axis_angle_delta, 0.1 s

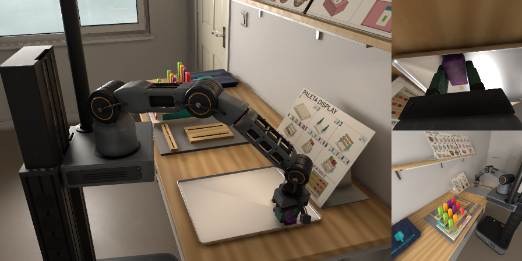R 587 -227 21, -4 16 -99, -97 -23 0, 39. Base. Camera 208 -1085 775, 10 89 -45, 99 -12 -1

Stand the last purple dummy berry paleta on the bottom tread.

position: 0.0 0.0 1.1; rotation: 0.06 -1.00 -0.04 0.1; gripper: 2.9
base: 0.0 0.0 0.0
